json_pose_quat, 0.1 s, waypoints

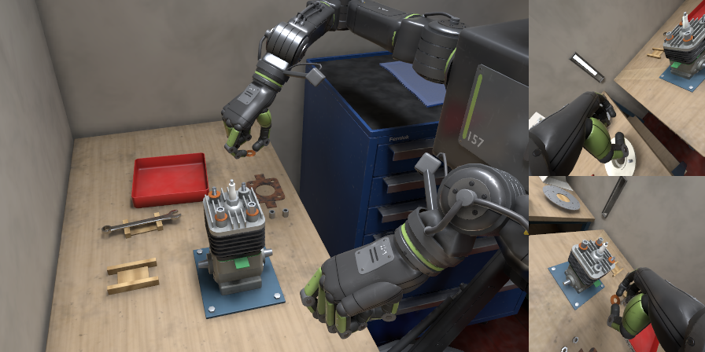R 399 -303 204, 0 0 -100, 96 27 0, 7, tips 18 31 106, 18 62 108, 6 44 64, -10 43 57, -21 41 52. L 435 135 233, 0 0 -100, -92 39 0, 18, tips 17 -23 106, 17 -70 108, 6 -44 74, -10 -40 66, -21 -39 60. Base. Camera 666 440 706, -31 -76 -57, -93 38 0
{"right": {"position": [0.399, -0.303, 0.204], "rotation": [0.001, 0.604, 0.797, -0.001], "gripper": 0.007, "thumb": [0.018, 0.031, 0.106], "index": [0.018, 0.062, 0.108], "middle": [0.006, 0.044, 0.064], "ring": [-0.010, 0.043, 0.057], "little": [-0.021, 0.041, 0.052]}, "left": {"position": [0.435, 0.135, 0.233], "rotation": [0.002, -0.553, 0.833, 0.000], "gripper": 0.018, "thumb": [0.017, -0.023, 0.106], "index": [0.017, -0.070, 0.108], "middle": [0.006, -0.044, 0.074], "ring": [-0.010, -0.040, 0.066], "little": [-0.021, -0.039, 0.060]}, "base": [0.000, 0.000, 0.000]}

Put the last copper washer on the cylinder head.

{"right": {"position": [0.412, -0.290, 0.214], "rotation": [0.000, 0.736, 0.677, -0.001], "gripper": 0.000, "thumb": [0.017, 0.034, 0.105], "index": [0.019, 0.058, 0.106], "middle": [0.006, 0.044, 0.065]}, "left": {"position": [0.434, 0.135, 0.233], "rotation": [0.004, -0.553, 0.833, 0.001], "middle": [0.007, -0.044, 0.073]}, "base": [0.000, 0.000, -0.001]}
